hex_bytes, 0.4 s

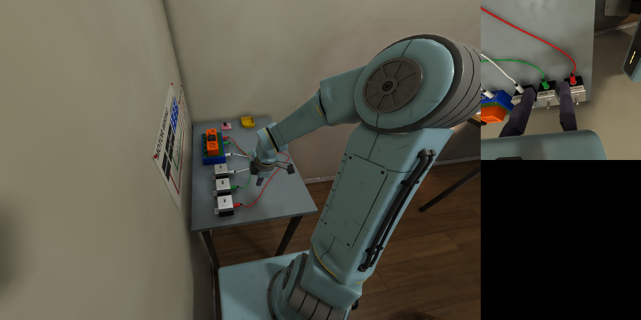R 66 524 398, -12 99 -2, 16 0 -99, 40. Base. Camera 658, 0 72 70, 100 0 0

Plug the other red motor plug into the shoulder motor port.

done
